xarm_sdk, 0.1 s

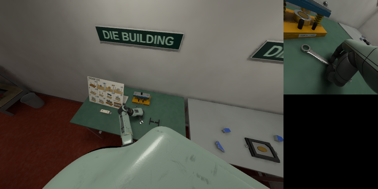R 347 -420 0, -7 -8 -99, -64 -76 11, 4, tips 23 39 128, 25 70 131, 8 54 78, -13 50 70. Base. Head -56 52. Camera 72 -62 940, 35 -51 -79, -83 -56 0
arm.set_servo_cartesian([346.7, -420.2, 0.3, 173.7, 0.0, -39.9])
arm.set_gripper_position(29)
arm.move_thumb(22.7, 38.8, 128.4)
arm.move_index(24.8, 70.1, 130.8)
arm.move_middle(8.0, 53.6, 77.6)
arm.move_ring(-13.4, 50.0, 69.6)
base.move(0.0, 0.0, 0.0)
head.move(-55.8, 52.1)

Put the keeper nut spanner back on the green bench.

arm.set_servo_cartesian([346.9, -418.8, 6.2, 173.7, 0.0, -40.9])
arm.set_gripper_position(0)
arm.move_thumb(22.7, 42.7, 127.3)
arm.move_index(25.0, 66.7, 129.6)
arm.move_middle(8.0, 53.2, 78.1)
arm.move_ring(-13.4, 51.0, 68.8)
head.move(-55.7, 52.1)
